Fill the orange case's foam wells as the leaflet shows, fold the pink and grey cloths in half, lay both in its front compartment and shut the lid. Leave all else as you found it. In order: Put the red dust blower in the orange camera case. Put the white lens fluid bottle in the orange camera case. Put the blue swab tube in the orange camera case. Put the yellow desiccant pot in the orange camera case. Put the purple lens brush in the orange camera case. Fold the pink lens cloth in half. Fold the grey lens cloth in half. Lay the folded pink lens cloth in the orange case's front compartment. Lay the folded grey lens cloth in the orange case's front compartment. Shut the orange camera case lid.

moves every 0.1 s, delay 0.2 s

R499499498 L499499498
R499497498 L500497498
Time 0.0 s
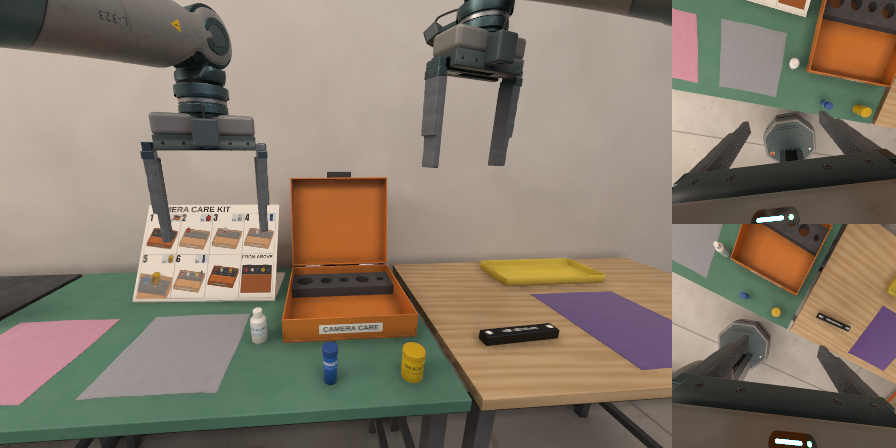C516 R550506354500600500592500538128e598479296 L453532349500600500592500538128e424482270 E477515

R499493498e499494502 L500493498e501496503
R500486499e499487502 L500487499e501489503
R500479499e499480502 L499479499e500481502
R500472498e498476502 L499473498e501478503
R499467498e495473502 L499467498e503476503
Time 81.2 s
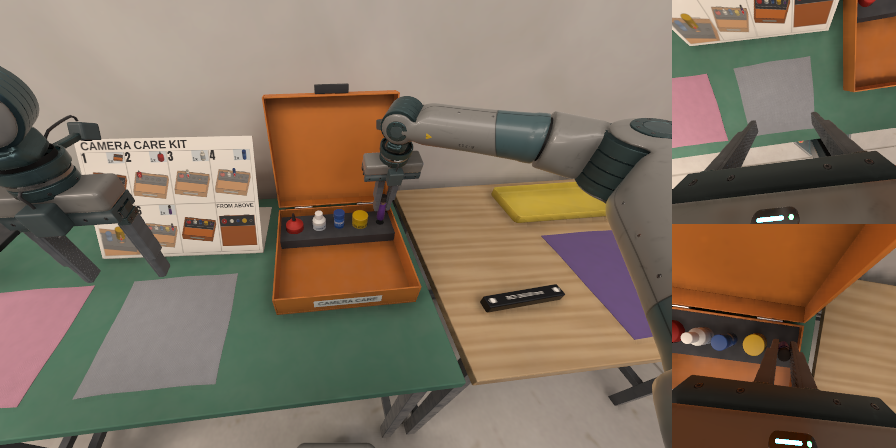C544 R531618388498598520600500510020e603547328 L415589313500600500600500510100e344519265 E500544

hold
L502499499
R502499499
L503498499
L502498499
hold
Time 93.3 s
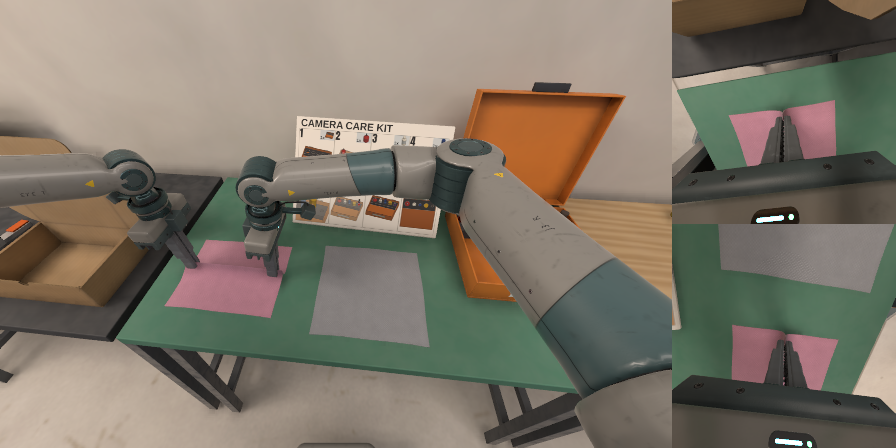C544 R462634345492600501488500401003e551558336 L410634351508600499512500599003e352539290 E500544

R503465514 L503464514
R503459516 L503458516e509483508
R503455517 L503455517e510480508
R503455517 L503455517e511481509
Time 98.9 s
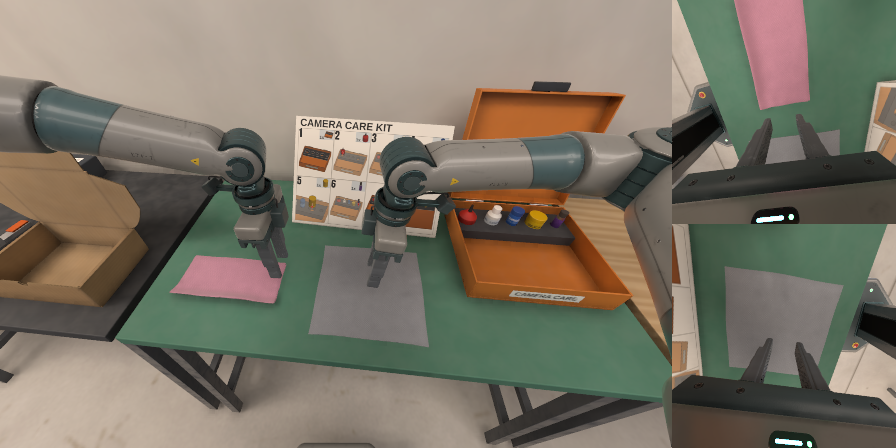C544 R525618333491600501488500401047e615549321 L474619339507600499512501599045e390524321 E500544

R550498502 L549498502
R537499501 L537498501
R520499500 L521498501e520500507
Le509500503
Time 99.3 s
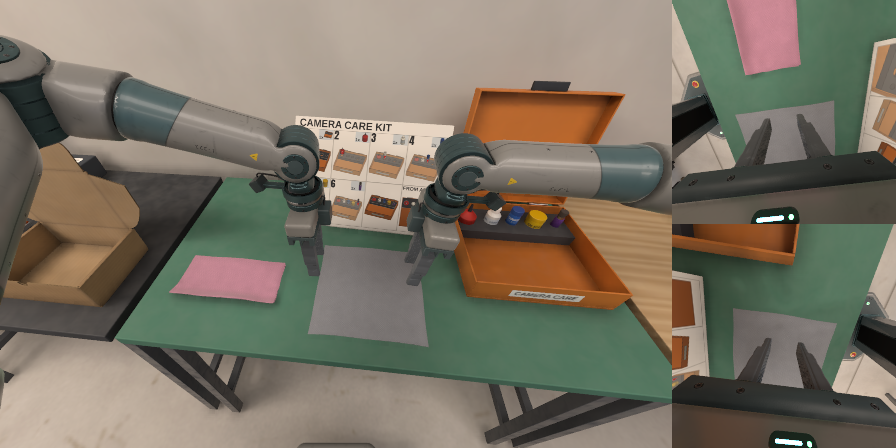C544 R543618334491600501488500401047e630549310 L492618340507600499512500599048e407524329 E500544

hold
L499500499
hold
hold
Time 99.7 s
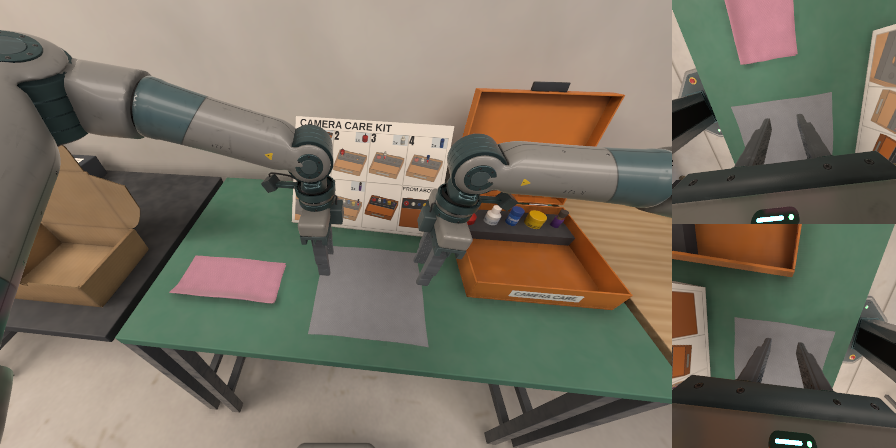C544 R545618334492600501488500401047e632550309 L494618340507600499512500599048e410524329 E500544

R500499499
R499499499 L498499499
hold
hold
R499499500 L498499499
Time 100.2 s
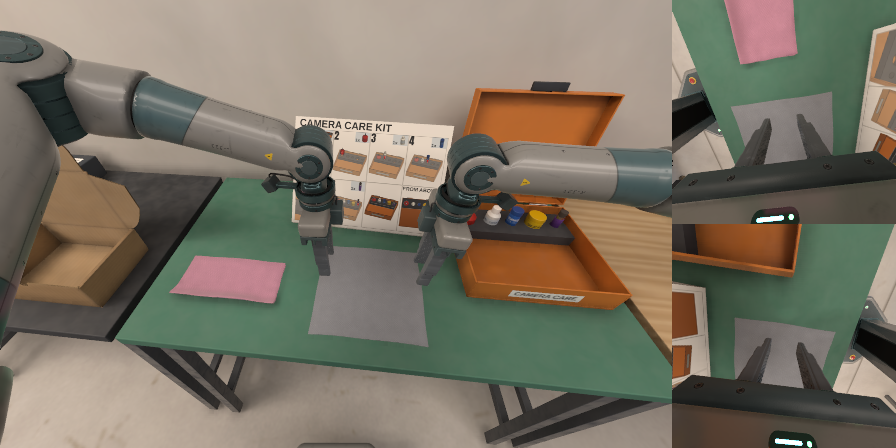C544 R545618334492600501488500401047e632549309 L494618340507600499512500599048e409524329 E500544

hold
hold
hold
R499510498 L499510499
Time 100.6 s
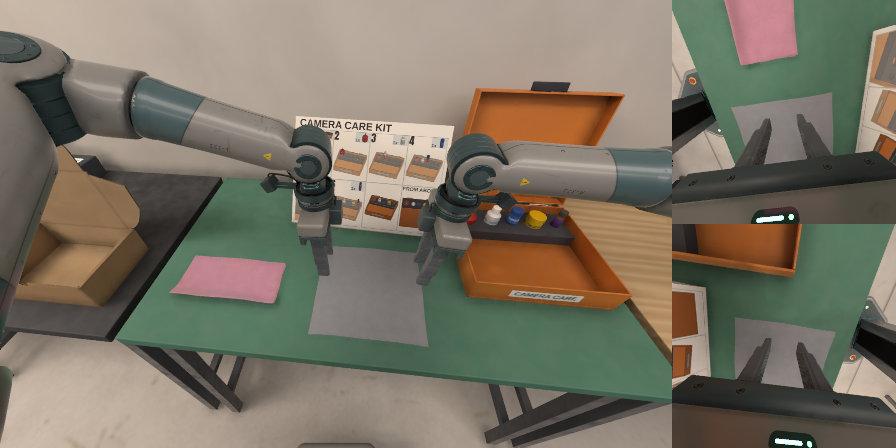C544 R545618334492600501488500401047e632549309 L494618340507600499512500599048e409524329 E500544

R498521498 L499521499
R498533498e497517502 L499534498e502514505
R498537499e497519502 L499538499e505525507
R498535499e497518502 L499536499e502523506
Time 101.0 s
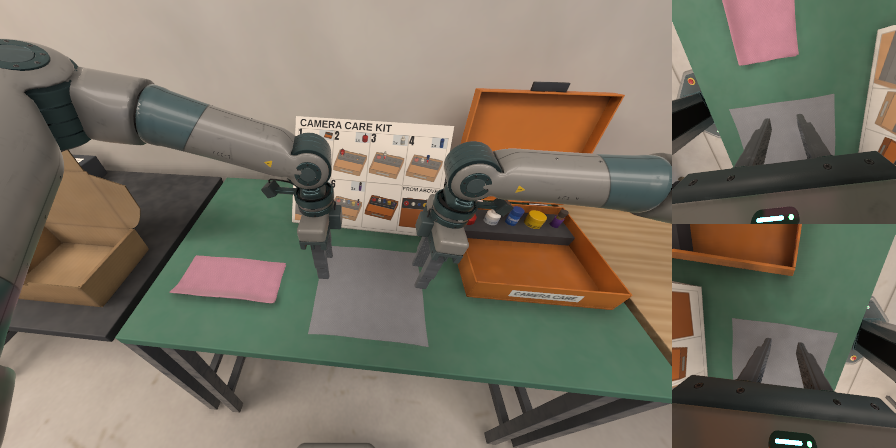C544 R545624334492600501488500401047e631553309 L494624340507600499512500599048e410527330 E500544

R499530499 L499530498
R499523499 L499523499
R500519499 L499518499
R499512499 L499512499
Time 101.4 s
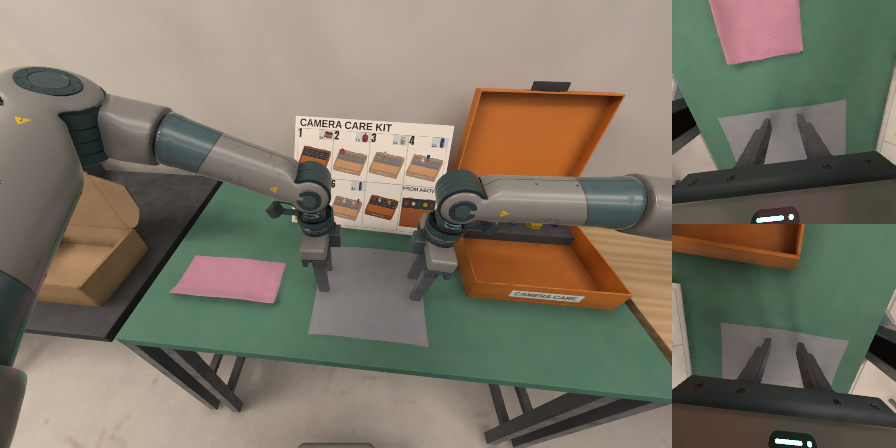C544 R545636334492600501488500401047e631559309 L494636340507600499512500599048e411534332 E500544

R499505500500500500491 L499506499500500499491
hold
R500504501500500500490 L499504500500500500490
L499504502500500500490
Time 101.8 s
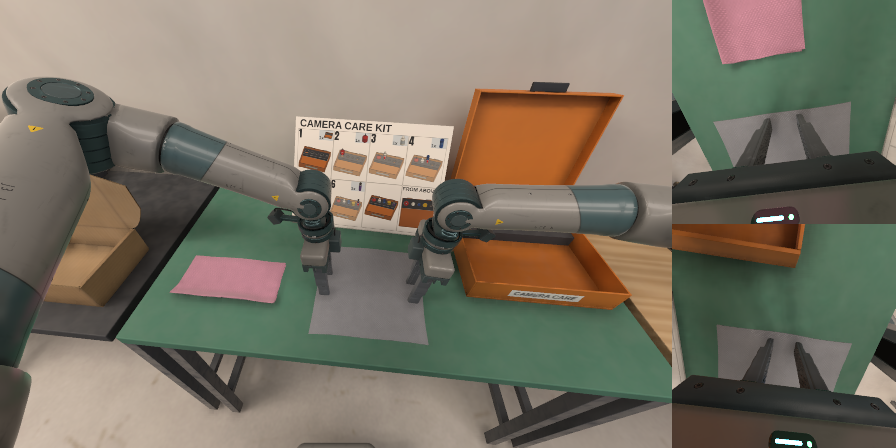C544 R545638335492600501488500401039e630560310 L494638341508600499512500599040e411537333 E500544

R500504502500500500490 L499504502500500500490
L500504503500500500490
R500504502500500500490 L500504502500500500490
R500504502 L500504502500500500490
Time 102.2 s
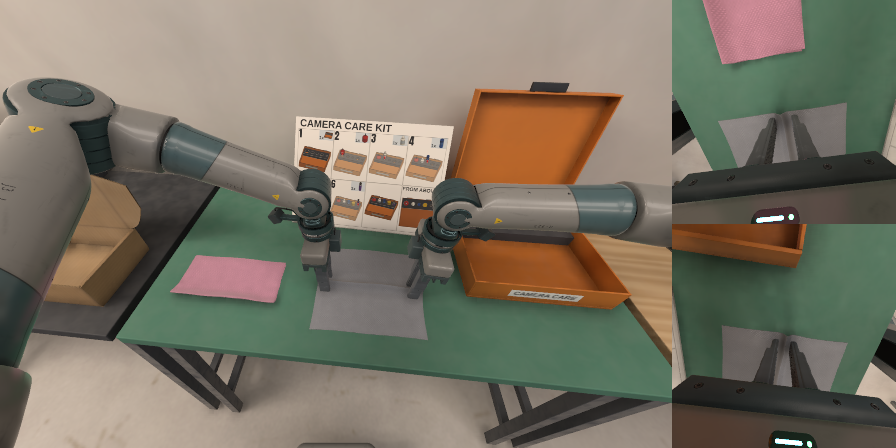C544 R545638335492600501488500401020e630560310 L494638341507600499512500599022e411537333 E500544

R500504502500500501494 L499504502500500499490
R500504502500500501494 L499504502500500499493
R500504502 L499504502500500499495
hold
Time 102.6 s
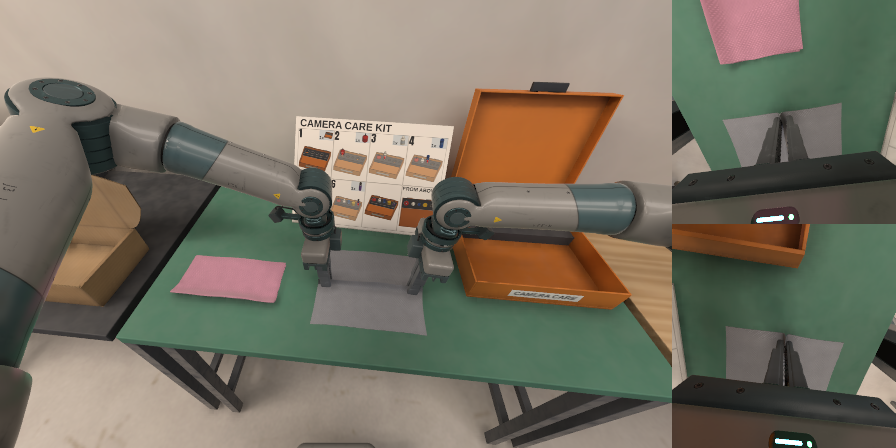C544 R545638336492600501488500401004e630560310 L494638342508600499512500599004e411537333 E500544

R500503502 L499503502
R500498502 L499498502
R500492503 L500492503
R500487502 L500487502
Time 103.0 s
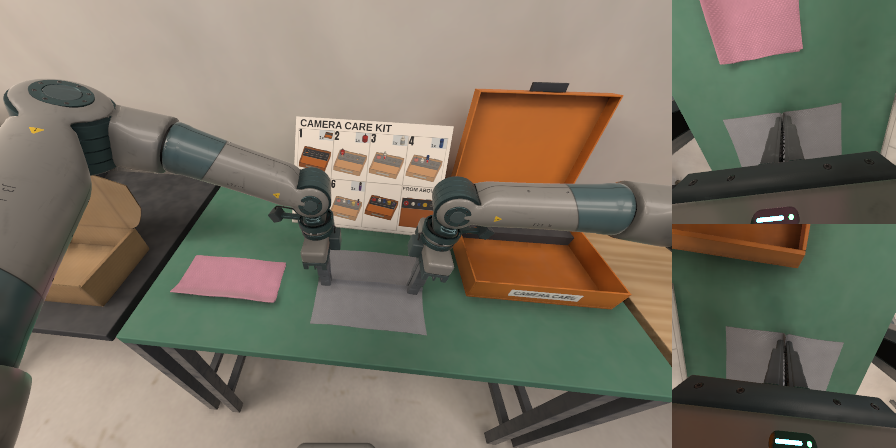C544 R545638336492600500488499401003e630560310 L494638342508600499512501599003e411537333 E500544

R500484500 L500484500
R500487498 L499488498
hold
R499498499
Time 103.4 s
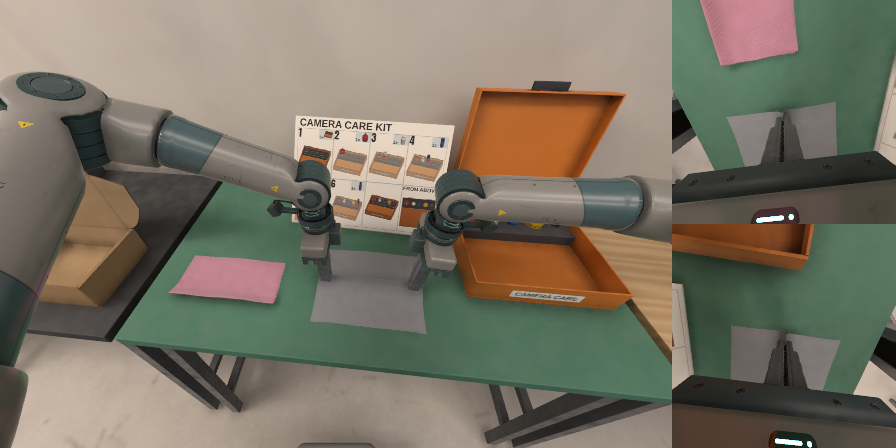C544 R545634336492600501488500401003e631558309 L494634342508600499512500599003e410534332 E500544

hold
hold
hold
hold
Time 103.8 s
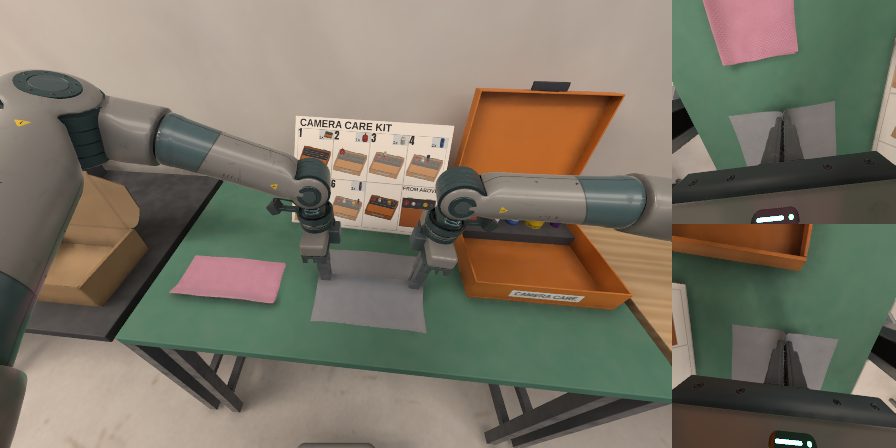C544 R545633336492600501488500401003e631558309 L494633342508600499512500599003e410534332 E500544

hold
R499499499
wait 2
R500489503 L500488503
R500477508 L501477508
R501465513 L501464513e500480496
R501459516 L501459515
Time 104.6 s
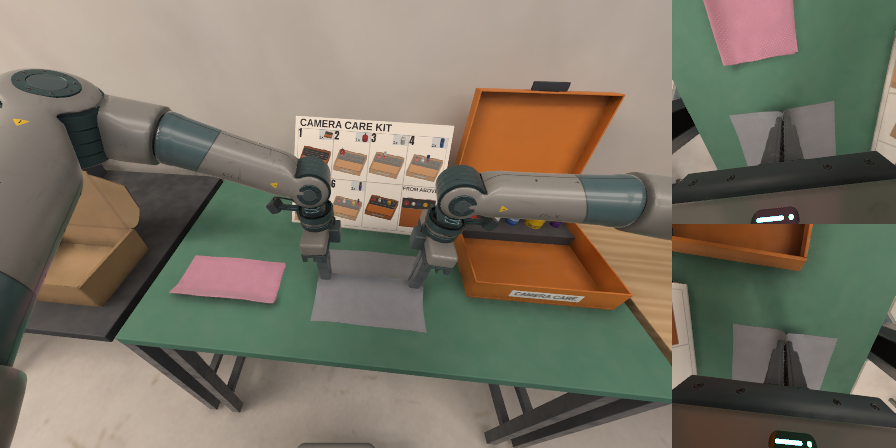C544 R545630337492600501488500401003e631556309 L494630343508600499512500599003e410532331 E500544

R501455517e495474504 L501455517e501486497
R501455517 L502456517e503481496
R501461515500500499500 L501462515e504481496
R501470511 L501469511
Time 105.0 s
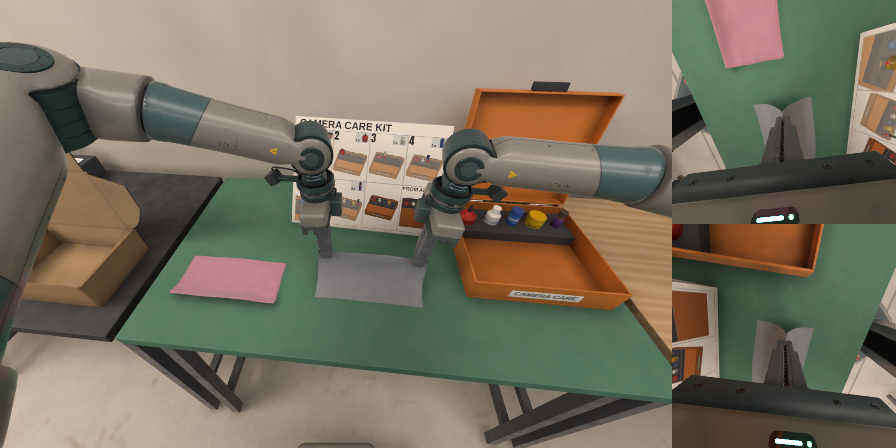C544 R546616343491600501488500401003e630548310 L495616349508600499512500599003e410526330 E500544

R500482506 L501482506
R500491502 L500491502
hold
hold
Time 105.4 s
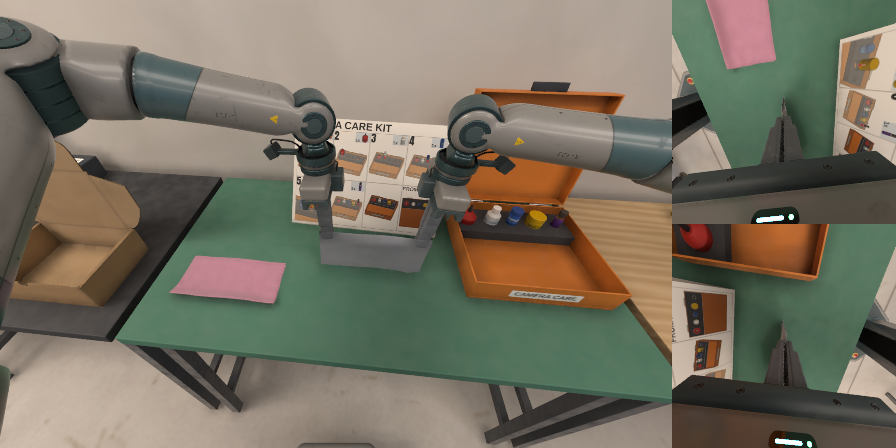C544 R546608346492600501488500401003e628544311 L495608353508600499512500599003e411521329 E500544

hold
hold
hold
hold
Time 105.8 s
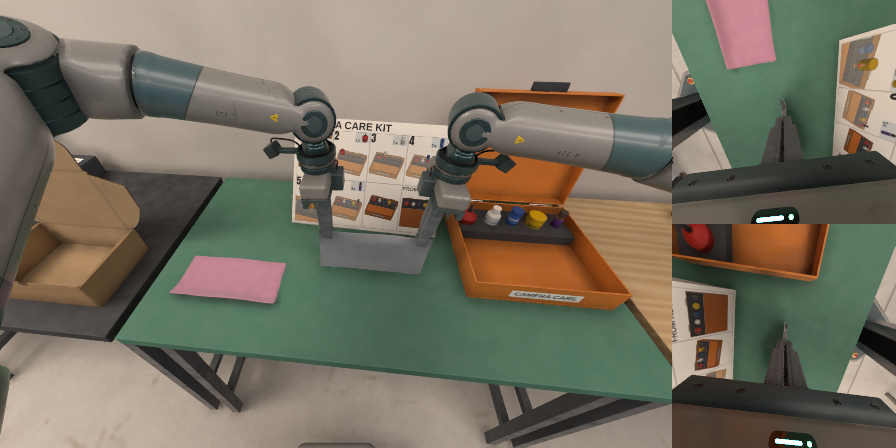C544 R546608346492600501488500401003e629543311 L495608353508600499512500599003e411520329 E500544

R498510494 L499510494
R498520488 L498520488
R497528481 L497529481
R497529476 L496529476
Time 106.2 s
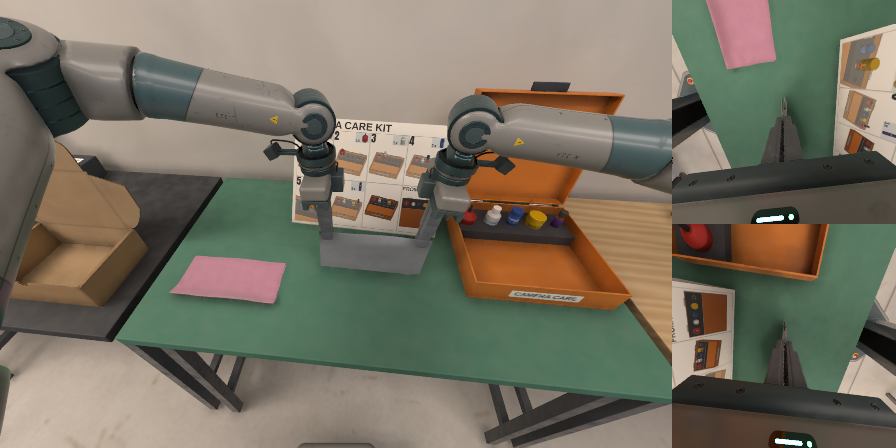C544 R546611345492600501488500401003e629545311 L495611351508600499512500599003e410522329 E500544

R496529472 L496529472
R496528470 L496528470
R496528469 L496528470
R496527470 L496527470
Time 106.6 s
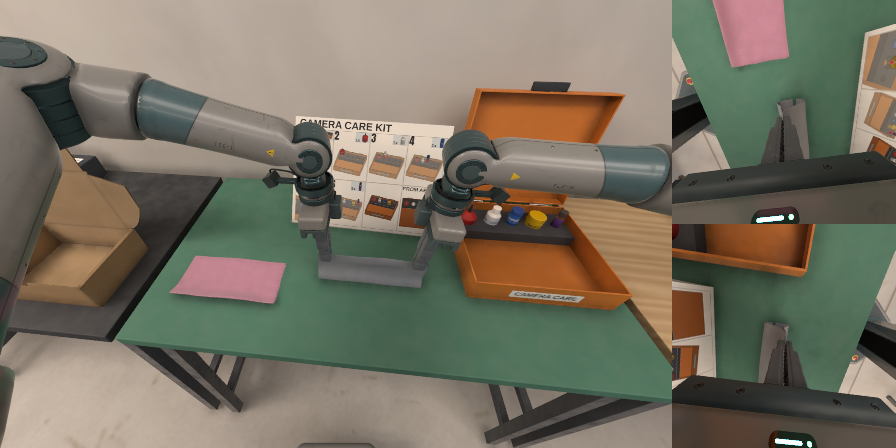C544 R545622336492600501488500401003e630551310 L494622342508600499512500599003e409527330 E500544

R496527470e502515498 L496528470e502512503
R496527471 L496527470
R497525473 L496525473
R497521477 L497520477
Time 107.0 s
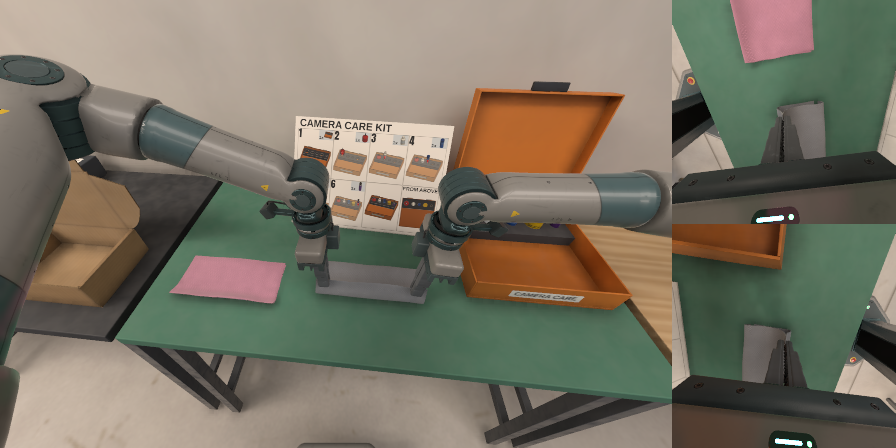C544 R544631326492600501488500401003e631556309 L493632332508600499512500599003e409530331 E500544

R498513485 L498513485
R498506492
L499505498
L499503500500500500490
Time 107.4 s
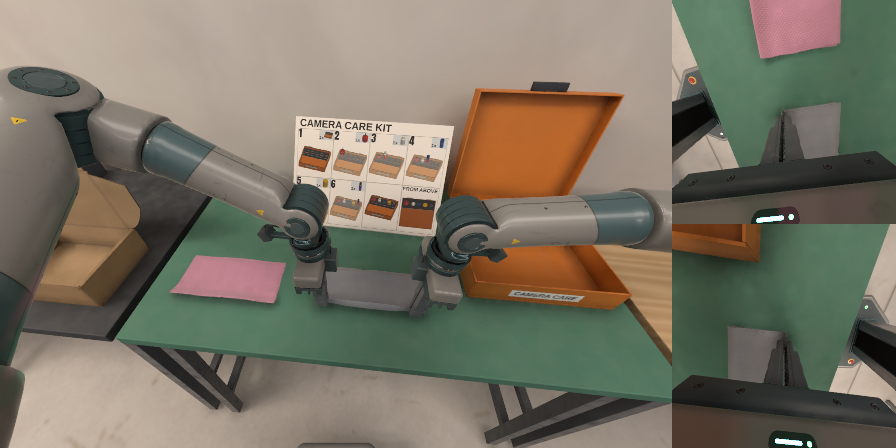C544 R543636321492600501488500401004e631560309 L492636327508600499512500599004e410533332 E500544

hold
R500501500
hold
hold
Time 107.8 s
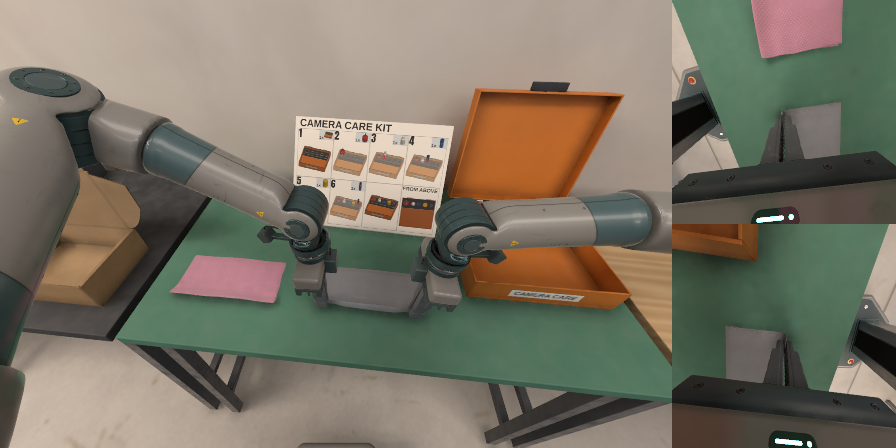C544 R543637320492600501488500401004e631560309 L492636327508600500512499599004e410533332 E500544

R500500500500500500524 L499503500499500500524
hold
L500501500
hold
R499492499 L500492499
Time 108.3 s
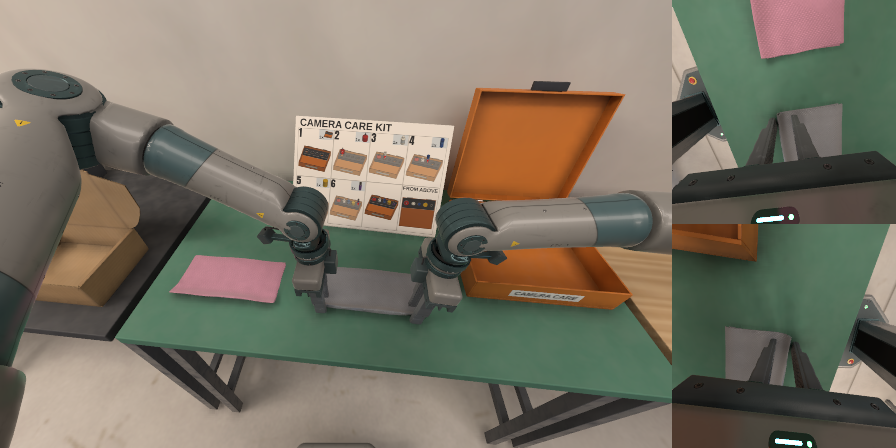C544 R543637320492600500488500401028e632560308 L492637326508600499512500599028e410534332 E500544

R499481500 L500481499
R495467500 L495466500
R488456500e491473510 L488455500
R473457501500500500503 L474457500500500500503
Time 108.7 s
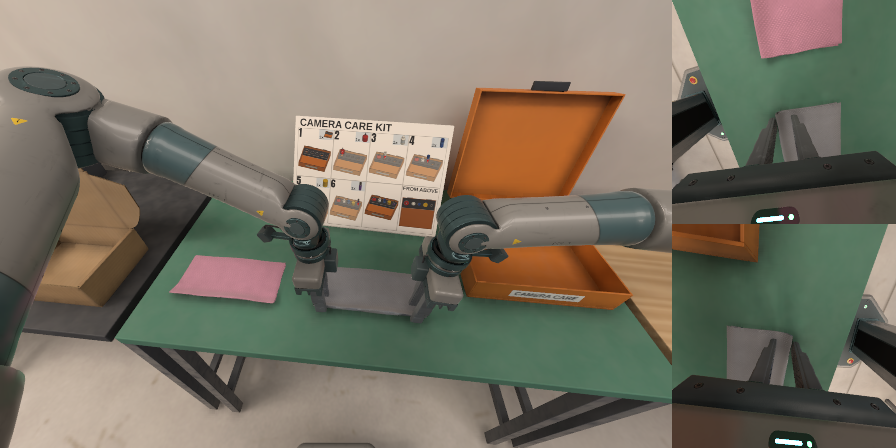C544 R543633320492600501488500401028e631558309 L492634326508600499512500599028e409531331 E500544

R457469502 L458470501e457481478
R444484503 L444485503500500500505e446491473
R438494504 L438494504
R437497504500500500503 L437497503
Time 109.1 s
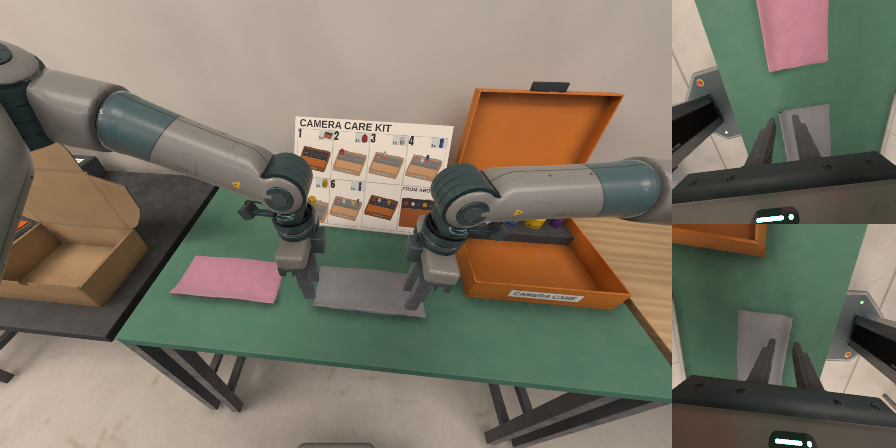C544 R533621321492600501488500401031e620550318 L482621327508600499512500599033e394523324 E500544

R438497503e436499531 L438497503
R438497503 L438498503500500501504
R438497503 L438498503
R438498503501500501505 L438498503
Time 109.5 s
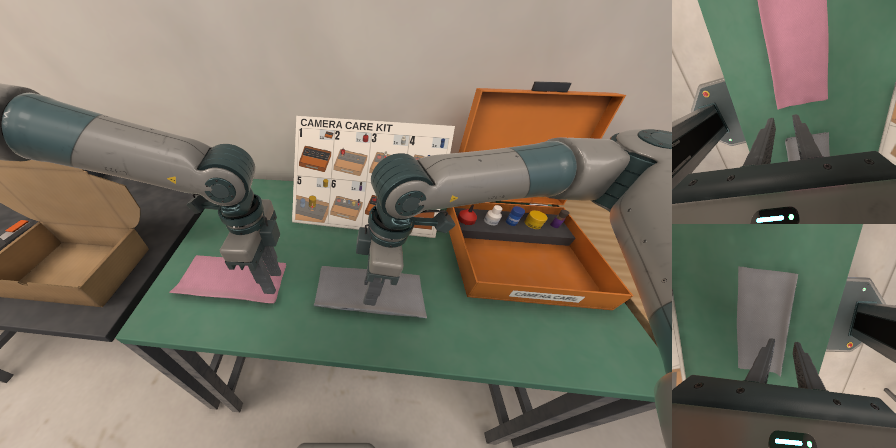C544 R511620322493600500488499401034e598550330 L461620329509600499512500599037e374525311 E500544

R438498503e438498515 L438497503e455510454
R439497503 L439497504500500501504e459510454
R439497503 L439497503e464511455
R440496504501500501504 L440497503e467512456
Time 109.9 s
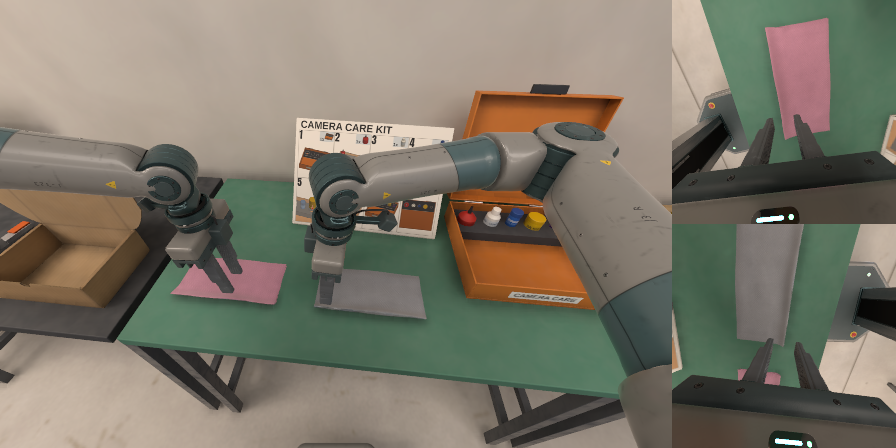C544 R490620324493600500488500401039e576549336 L439620330509600499512500599041e357529295 E500544

R440498503 L440497503e471514458
R447498503 L447497503500500501503e477513464
R458498502 L458498502e484511473
R473498501 L473498501e491507484
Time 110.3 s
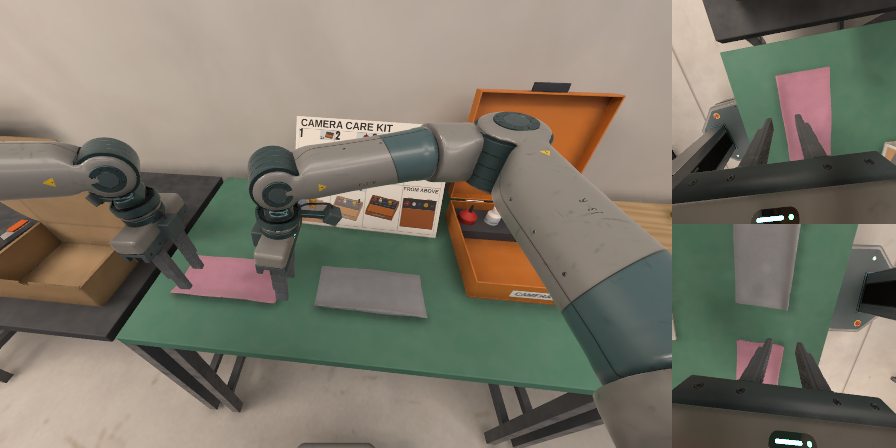C544 R468618326493600501488500401043e555548337 L417619332508600499512500599044e346533279 E500544

R488499500500500501500 L487498500e496501492
R497499500 L496498500e499499498
hold
hold
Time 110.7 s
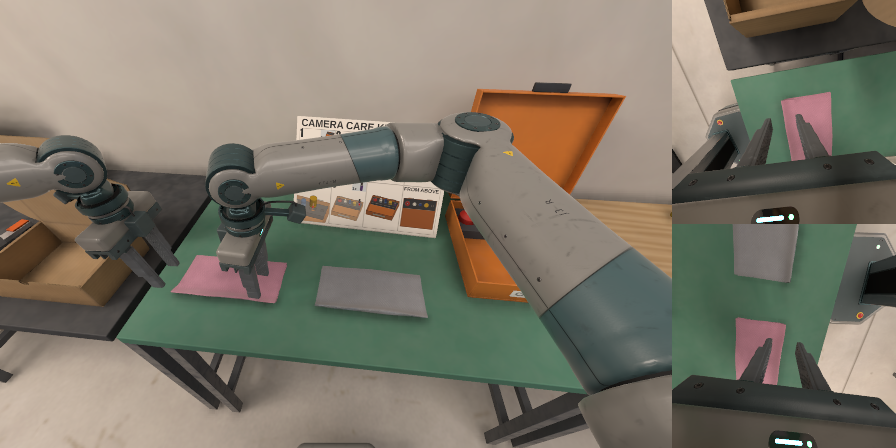C544 R459618326492600501488500401043e549548337 L408618333508600499512500599044e344534274 E500544

hold
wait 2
R502499499 L503499499
hold
R502499499
